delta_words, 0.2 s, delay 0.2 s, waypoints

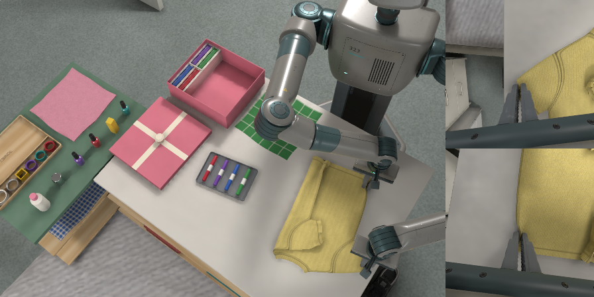R 370 1512 615, 0 100 0, -90 0 43, 7. L 329 1512 346, 0 100 0, -90 0 44, 6. Base. Camera 1527, -7 89 45, 100 8 0

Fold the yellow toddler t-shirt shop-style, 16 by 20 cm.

R left 4 down 2 away 1 tipaway 0 close 5 L left 4 down 2 away 3 tipaway 0 close 5 B499501500
